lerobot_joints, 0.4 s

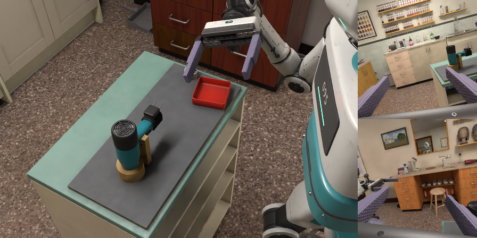R joints 8 23 21 131 -70 87 -17, 350 -126 1099, 19 98 -7, 92 -20 -34, 128. L joints -40 -3 76 135 124 -80 109, 247 361 1016, 90 -43 -7, -44 -89 -11, 128. Torso joints 343. Base. Camera 333 553 1721, 10 -65 -75, -99 -12 -3
{"right_j1.pos": 7.6, "right_j2.pos": 22.8, "right_j3.pos": 21.3, "right_j4.pos": 130.9, "right_j5.pos": -70.4, "right_j6.pos": 86.6, "right_j7.pos": -16.8, "right_grip.pos": 100, "left_j1.pos": -40.3, "left_j2.pos": -3.1, "left_j3.pos": 75.9, "left_j4.pos": 135.2, "left_j5.pos": 123.6, "left_j6.pos": -80.4, "left_j7.pos": 108.7, "left_grip.pos": 100, "t1.pos": 343.0, "forward.pos": 0.0, "left.pos": 0.0, "turn_left.pos": 0.0}

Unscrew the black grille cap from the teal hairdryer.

{"right_j1.pos": 14.3, "right_j2.pos": 31.0, "right_j3.pos": 13.2, "right_j4.pos": 130.4, "right_j5.pos": -77.1, "right_j6.pos": 83.6, "right_j7.pos": 5.7, "right_grip.pos": 70, "left_j1.pos": -38.0, "left_j2.pos": 2.0, "left_j3.pos": 67.4, "left_j4.pos": 137.1, "left_j5.pos": 116.6, "left_j6.pos": -78.5, "left_j7.pos": 110.5, "left_grip.pos": 78, "t1.pos": 343.0, "forward.pos": 0.0, "left.pos": 0.0, "turn_left.pos": 0.0}
